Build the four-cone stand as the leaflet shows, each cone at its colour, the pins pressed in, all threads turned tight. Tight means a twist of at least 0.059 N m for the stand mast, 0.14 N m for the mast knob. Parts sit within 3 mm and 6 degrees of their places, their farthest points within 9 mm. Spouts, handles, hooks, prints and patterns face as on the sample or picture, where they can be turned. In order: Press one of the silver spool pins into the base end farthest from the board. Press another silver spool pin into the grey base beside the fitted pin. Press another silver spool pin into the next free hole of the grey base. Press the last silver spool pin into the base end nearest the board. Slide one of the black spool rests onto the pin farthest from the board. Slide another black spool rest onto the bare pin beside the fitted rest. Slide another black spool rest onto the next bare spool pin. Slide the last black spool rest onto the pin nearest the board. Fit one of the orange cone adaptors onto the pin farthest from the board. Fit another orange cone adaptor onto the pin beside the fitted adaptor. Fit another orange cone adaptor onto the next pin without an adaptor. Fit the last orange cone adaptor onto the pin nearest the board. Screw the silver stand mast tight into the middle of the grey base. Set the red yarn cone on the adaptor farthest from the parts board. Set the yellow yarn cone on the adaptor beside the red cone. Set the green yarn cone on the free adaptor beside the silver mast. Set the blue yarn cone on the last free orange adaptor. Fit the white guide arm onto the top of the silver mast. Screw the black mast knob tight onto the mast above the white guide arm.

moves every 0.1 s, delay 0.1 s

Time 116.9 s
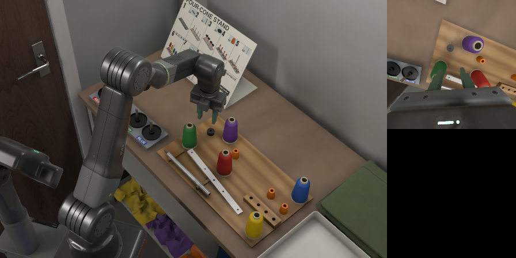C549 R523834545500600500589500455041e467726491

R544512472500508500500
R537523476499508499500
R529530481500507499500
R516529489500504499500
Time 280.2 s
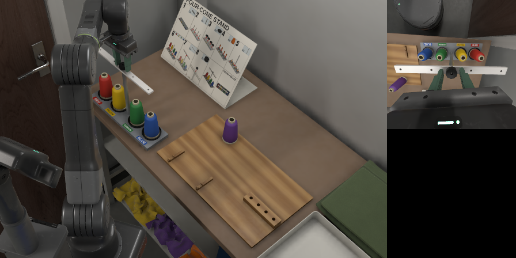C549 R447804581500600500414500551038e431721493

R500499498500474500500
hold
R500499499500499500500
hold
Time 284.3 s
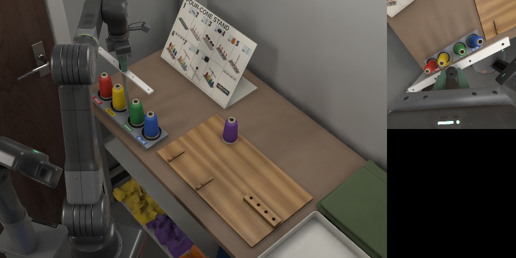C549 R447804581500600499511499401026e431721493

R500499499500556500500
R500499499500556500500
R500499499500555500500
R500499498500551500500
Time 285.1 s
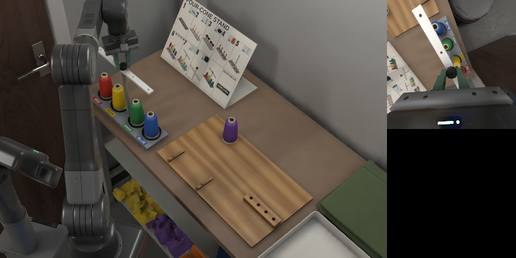C549 R447804581500600500405500467026e431721493

hold
R500499499500500500513
hold
hold
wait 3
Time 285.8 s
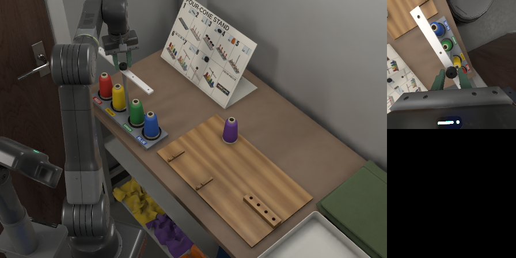C549 R447804581500600500405500467039e431721493

hold
hold
R500499498501482500500
R500499498501463500500
R500499499500452500500
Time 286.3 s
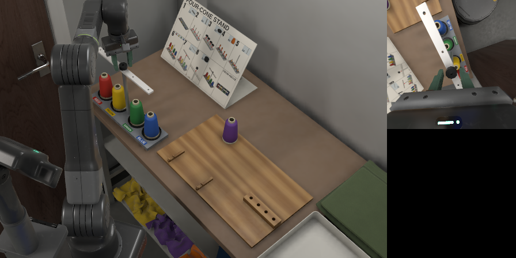C549 R447804581500600500417500444039e431720493

R500500499500447500500
R500500499500445500500
R500499499500444500500
R500499499500444500500
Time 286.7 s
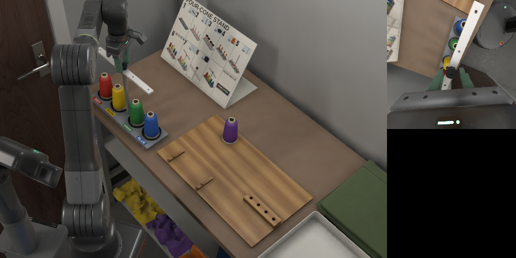C549 R447804581500600500483500401039e431721493

R500499499500444500500
R501499498500444500500
R501500499500444500500
R500500499500445500500
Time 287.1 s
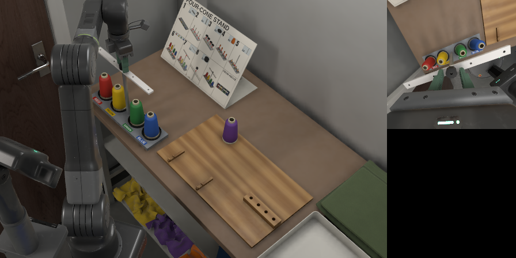C549 R447804581500600500562500422039e431721493

R500499499500445500500
R500499499501444500500
R500499499501444500500
R500499499500444499500
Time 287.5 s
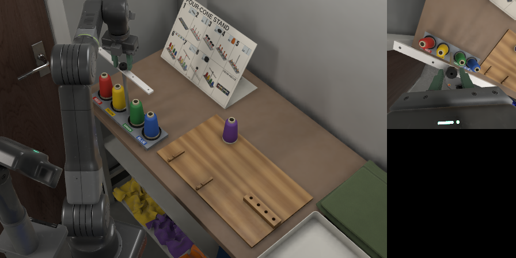C549 R447804581500600500600500492039e431720493

R500499499500444499500
R500500499500444500500
R500500498500444500500
R500500499500444500500
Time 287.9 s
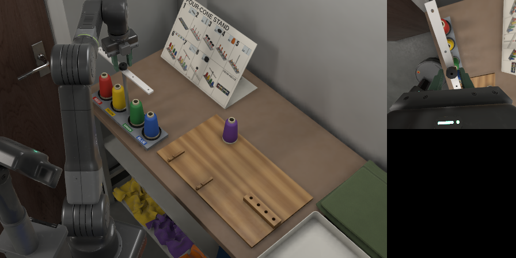C549 R447804581500600500572500569039e431721493

R500499499500444500500
R501499499500444500500
R501499499501444500500
R500499499501444500500
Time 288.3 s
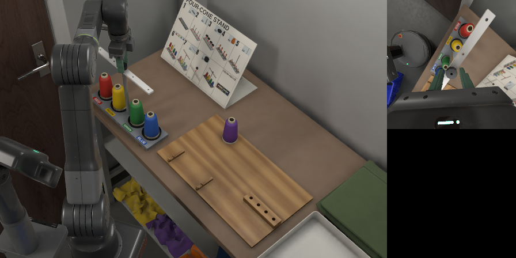C549 R447804581500600500497500600039e431721493

R500499499500444500500
R500500499500444500500
R500500499500445500500
R500499498501450500500
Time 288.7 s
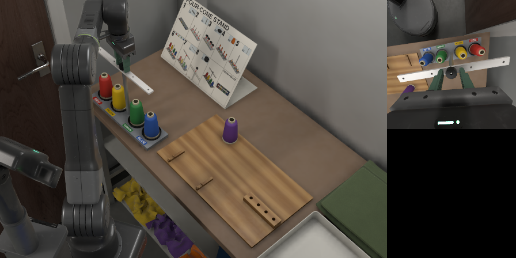C549 R447804581500600500425500566039e431721493

R500499498501457500500
R500499499500474500500
hold
R500500499500499500500
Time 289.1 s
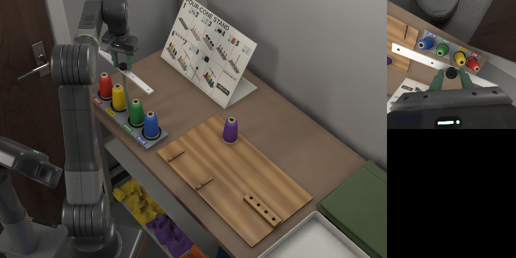C549 R447804581500600500405500530039e431721493

hold
R500499498501500500483
R500499499
hold
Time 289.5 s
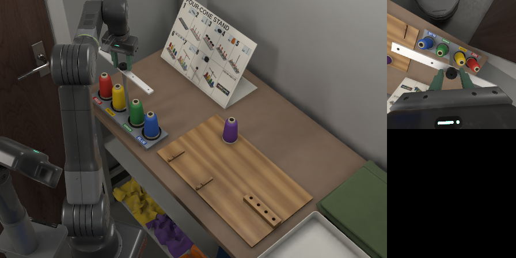C549 R447804581500600500405500530039e431720493

hold
hold
hold
hold
R500499499500500500493
R500499499500500500504
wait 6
R500499499500518500500
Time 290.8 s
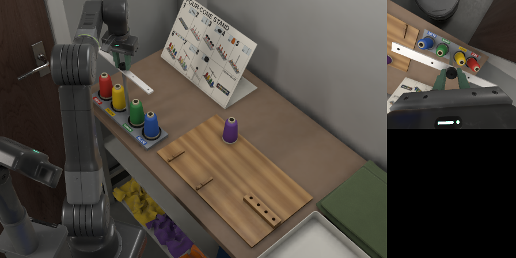C549 R447804581500600500405500530026e431720493

R500499499500537500500
R500499499500548500500
R500499499500553500500
R500499499500555500500
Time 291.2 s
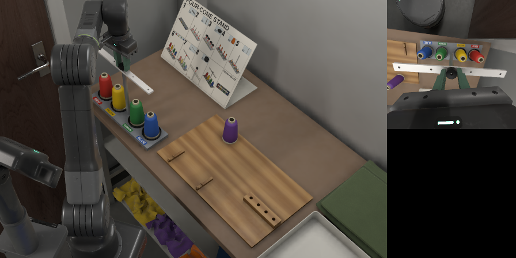C549 R447804581500600500435500576026e431720493

R500499499500556500500
R500499499500556500500
R500499499500556501500
R501499499500556501500
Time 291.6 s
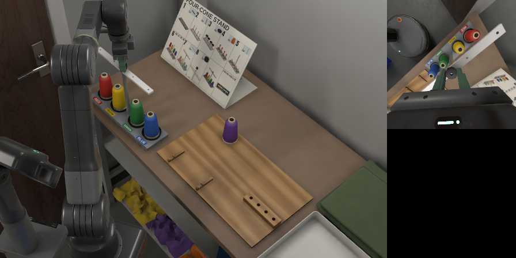C549 R447804581501600500512499599026e431720493

R501499498500556501500
R500499498500556500500
R500499498499556500500
R500499498499556500500
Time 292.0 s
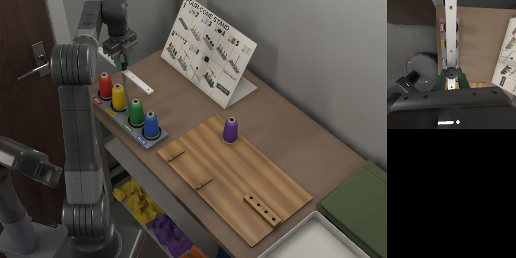C549 R447804581500600500582499558026e431720493

R500499498500556501500
R500499498500556501500
R500499498500556500500
R500499499500556500500
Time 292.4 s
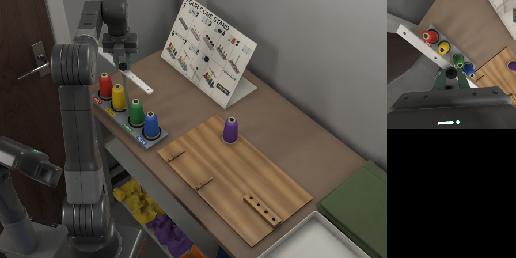C549 R447804581500600500598500478026e431720493

R500499499500556500504
R500499499500556500500
R500499499500556500500
R500499499500556501500
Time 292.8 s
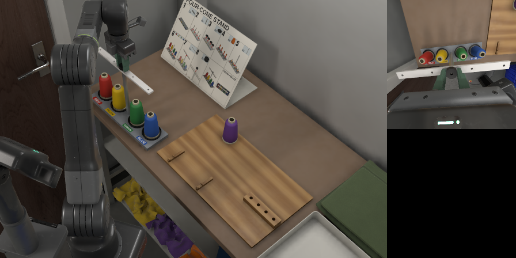C549 R447804581500600500550500413026e431721493

R500499499500555501500
R500499499500555500500
R500499499500556500500
R500499498500556500500
